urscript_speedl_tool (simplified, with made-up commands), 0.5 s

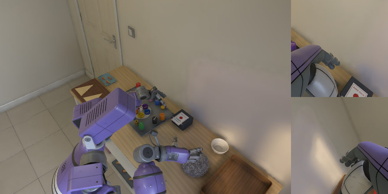R 166 808 534, 49 49 72, 84 -4 -54, 96, tips 15 -12 123, 21 106 124, 4 106 125, -13 107 122. L 109 1049 1049, 71 69 -15, -2 -20 -98, 96, tips 15 12 123, 23 -106 124, 6 -106 125, -10 -40 66. Base. Camera 1324, -1 69 72, 100 2 0

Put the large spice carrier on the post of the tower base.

right: speedl(in_tool([0.000, 0.000, 0.000, 0.00, 0.00, 0.00]), a=5)
right: rq_move(0)
right: set_thumb([0.000, 0.000, 0.000])
right: set_index([0.000, 0.000, 0.000])
right: set_middle([0.000, 0.000, 0.000])
right: set_ring([0.000, 0.000, 0.000])
left: speedl(in_tool([-0.224, -0.190, -0.083, 0.45, -0.37, -0.10]), a=5)
left: rq_move(0)
left: set_thumb([0.000, 0.000, 0.000])
left: set_index([0.000, 0.000, 0.000])
left: set_middle([0.000, 0.000, 0.000])
left: set_ring([0.000, 0.000, 0.000])
set_base([0.000, 0.000, 0.000])
